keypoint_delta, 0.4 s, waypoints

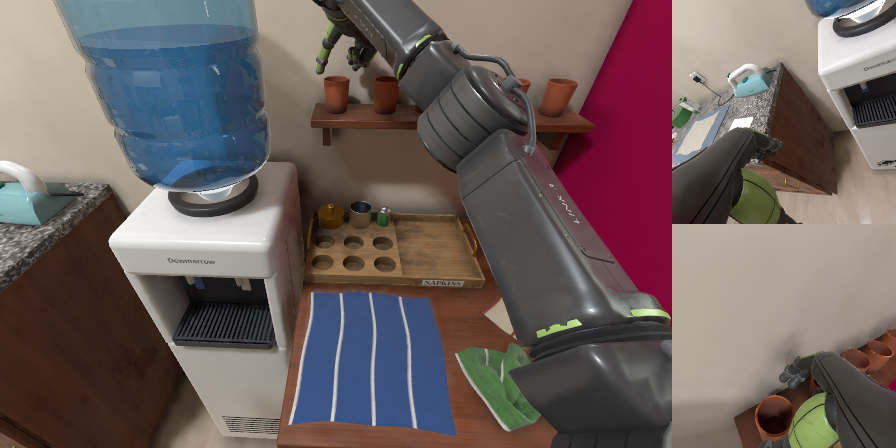R 5 140 696, -33 85 42, 79 0 61, 70, tips 15 4 125, 24 89 126, 6 89 125, -10 40 66, -21 39 60. L -440 298 137, 0 100 0, 47 0 -88, 96, tips 15 12 123, 21 -106 124, 4 -106 125, -13 -107 122, -28 -104 102. Base. Head -28 38. Camera 553, 0 62 79, 100 0 0

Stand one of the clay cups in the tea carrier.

R500502503496499498502498505t500500500i500500500m500500500r500500499l500500499 L501500500499500500499499500 B500499500 E500500
